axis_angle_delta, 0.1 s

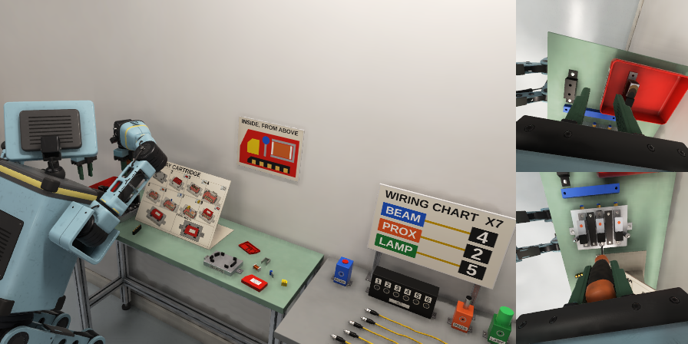R 479 -6 221, 1 0 -100, 99 15 1, 29. L 464 269 132, 0 0 -100, 100 0 0, 40. Base. Camera -694 -1318 979, 81 44 -40, 50 -86 6

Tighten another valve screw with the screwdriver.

right position: 0.0 0.6 2.1; rotation: -0.03 0.01 1.00 20.5; gripper: 0.0
left position: 0.0 0.0 0.0; rotation: 0.17 0.99 0.00 0.1
base: 0.0 0.0 0.0
